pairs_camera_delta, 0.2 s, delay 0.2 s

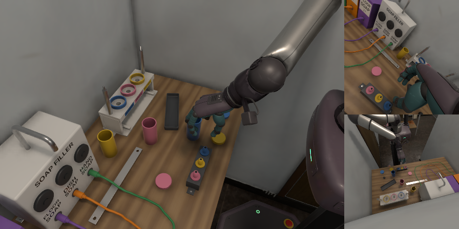R 91 49 676, 0 68 73, -98 -16 15, 36, tips 15 21 124, 24 73 125, 6 72 125, -10 40 66, -22 39 60. Base. Camera 735, 0 -68 -73

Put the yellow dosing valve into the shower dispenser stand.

position x=+0 y=+24 z=+26 rotation rx=+0.1 ry=-0.1 rz=+0.0 grip=-1 thumb thumb_x=+0 thumb_y=+0 thumb_z=+0 index index_x=+0 index_y=+0 index_z=+0 middle middle_x=+0 middle_y=+0 middle_z=+0 ring ring_x=+0 ring_y=+0 ring_z=+0 little little_x=+0 little_y=+0 little_z=+0 | base forward=+0 left=+0 turn_left=+0.0
